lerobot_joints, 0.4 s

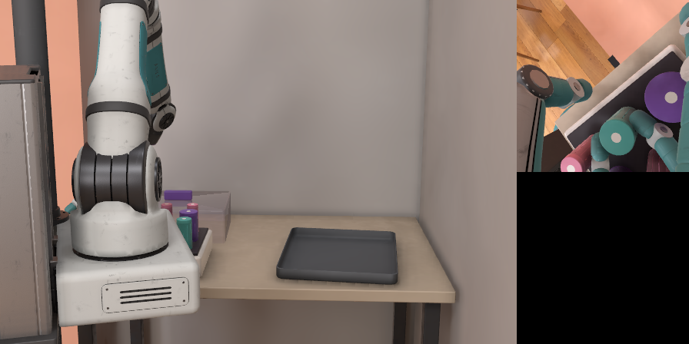R joints -76 21 117 45 46 69, 50 504 125, -48 20 -85, 77 -38 -52, 47, tips 0 -29 144, 93 -30 143, 22 25 146, -22 26 146, -98 -32 141. Torso joints 633. Base. Camera -9 -1116 554, 24 95 -22, 97 -25 0
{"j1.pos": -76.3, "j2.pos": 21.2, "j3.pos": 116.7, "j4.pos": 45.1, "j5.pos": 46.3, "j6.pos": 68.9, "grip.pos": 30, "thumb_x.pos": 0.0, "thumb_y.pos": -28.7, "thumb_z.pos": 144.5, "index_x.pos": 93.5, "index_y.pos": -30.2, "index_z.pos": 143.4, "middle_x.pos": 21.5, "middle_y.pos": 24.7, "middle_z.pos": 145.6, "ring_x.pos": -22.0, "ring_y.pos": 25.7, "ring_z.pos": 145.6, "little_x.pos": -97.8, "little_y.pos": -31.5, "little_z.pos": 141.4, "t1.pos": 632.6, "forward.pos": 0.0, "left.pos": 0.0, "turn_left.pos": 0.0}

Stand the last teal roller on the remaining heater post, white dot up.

{"j1.pos": -76.3, "j2.pos": 21.2, "j3.pos": 116.7, "j4.pos": 45.1, "j5.pos": 46.3, "j6.pos": 68.9, "grip.pos": 44, "thumb_x.pos": 0.0, "thumb_y.pos": -43.5, "thumb_z.pos": 146.7, "index_x.pos": 112.0, "index_y.pos": -35.9, "index_z.pos": 129.5, "middle_x.pos": 26.0, "middle_y.pos": 35.5, "middle_z.pos": 146.7, "ring_x.pos": -25.3, "ring_y.pos": 35.4, "ring_z.pos": 146.8, "little_x.pos": -112.9, "little_y.pos": -36.6, "little_z.pos": 129.4, "t1.pos": 632.6, "forward.pos": -0.1, "left.pos": 0.0, "turn_left.pos": 0.0}
